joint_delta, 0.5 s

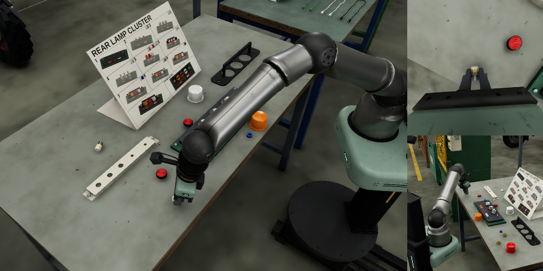R joints -21 55 21 64 -31 53 46, 667 346 39, 26 1 -97, 3 -100 0, 17. Torso joints 461. Base. Camera 566 834 810, 5 -69 -73, -100 -7 1

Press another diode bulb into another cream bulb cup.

R465446413578529524838492 T501 B500500500
